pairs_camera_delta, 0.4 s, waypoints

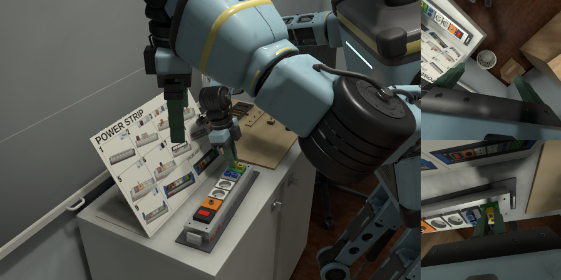R 69 65 1217, 27 88 39, 43 -47 77, 13. L -49 -38 644, 2 86 51, 1 51 -86, 110. Base. Camera 753, -2 -86 -51

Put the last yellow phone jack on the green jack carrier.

R: position x=+0 y=+5 z=+3 rotation rx=+0.0 ry=+0.1 rz=+0.2 grip=-13 | L: position x=+0 y=+0 z=+0 rotation rx=-0.2 ry=+0.0 rz=-0.1 | base forward=+0 left=+0 turn_left=+0.0
